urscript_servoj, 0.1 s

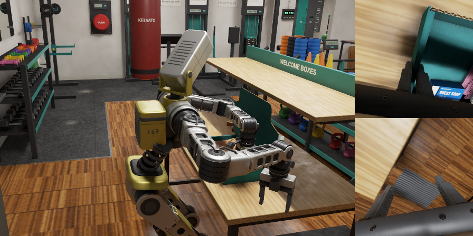R joints 83 97 -87 120 -92 86 -22, 305 -424 81, 0 0 -100, 71 -71 0, 80. L joints 79 -9 -87 88 79 -95 97, 323 -132 65, 0 0 -100, 0 100 0, 10. Torso joints 315. Base. Camera -280 -1322 750, 23 92 -33, 97 -24 2
servoj([1.4480, 1.6950, -1.5259, 2.1027, -1.5972, 1.4975, -0.3761]) # right
rq_move(68) # right
servoj([1.3766, -0.1579, -1.5110, 1.5377, 1.3784, -1.6541, 1.6852]) # left
rq_move(232) # left
set_torso([0.315])
set_base([0.000, 0.000, 0.0000])

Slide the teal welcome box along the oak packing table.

servoj([1.3790, -0.2572, -1.5090, 1.4129, 1.3694, -1.6470, 1.6574]) # left
rq_move(237) # left
